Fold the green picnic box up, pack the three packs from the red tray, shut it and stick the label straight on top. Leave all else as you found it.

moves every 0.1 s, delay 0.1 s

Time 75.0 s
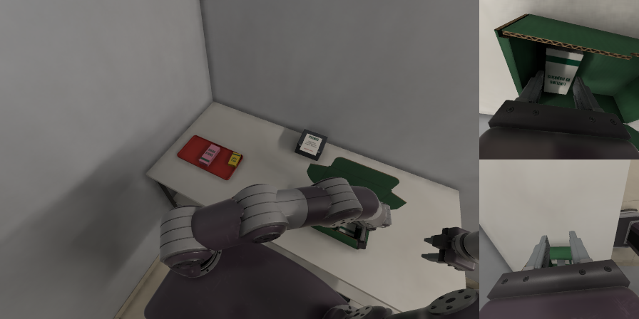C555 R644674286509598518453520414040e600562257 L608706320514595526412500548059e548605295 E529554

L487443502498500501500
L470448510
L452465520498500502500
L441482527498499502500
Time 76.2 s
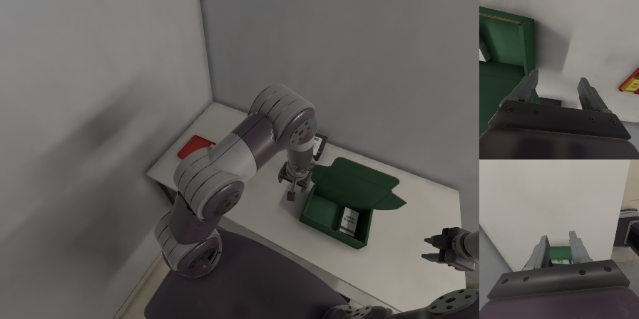C555 R644674286509598518453520414040e600562257 L547682349511598518412501548078e517564316 E529554

L440500536498499502500
L440500538498499502500
L441501539
L441501540499500501500
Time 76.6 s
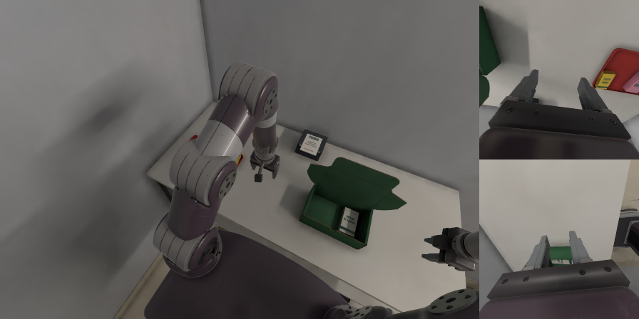C555 R644674286509598518453520414040e600562257 L522682365510598516412501547078e503562329 E529554

L440501540498500502500
L441501539
L441502539499499502500
L441502539499499502500
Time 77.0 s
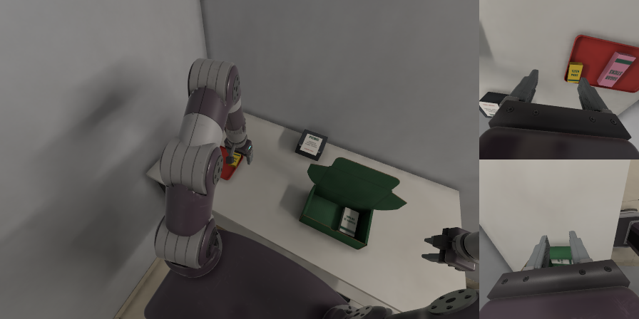C555 R644674286509598518453520414040e601562257 L498683382508599513412501547078e487565339 E529554

L441502539499500502500
L441503539499500502500
L444507537499499502500
L456523529499499502500
